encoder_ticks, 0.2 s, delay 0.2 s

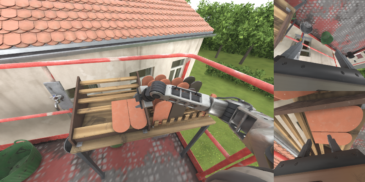R joints 45 51 -55 117 43 -67 -33, 500 -170 204, 59 24 -77, -80 6 -59, 52. L joints 12 109 6 120 94 -88 49, 365 425 402, 29 25 -93, -36 92 14, 110. Torso joints 473. Base. Head -21 37. Camera 121 -31 592, 75 -28 -61, -35 -94 0
2560,2627,1428,3377,2537,1286,1672,52,2181,3286,2115,3416,3118,1046,2610,110,473,0,0,2048,1814,2472

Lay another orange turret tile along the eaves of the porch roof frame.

2711,2607,1464,3111,2828,1150,1454,52,2180,3286,2115,3416,3118,1046,2610,110,473,0,0,2048,1815,2472
